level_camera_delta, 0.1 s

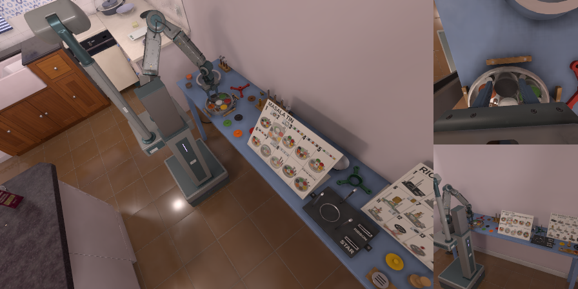R -196 944 1053, 0 100 0, 83 0 55, 52. Base. Camera 993, -15 82 55, 98 18 0

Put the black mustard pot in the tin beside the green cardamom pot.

R499514500500500500489 B500500500
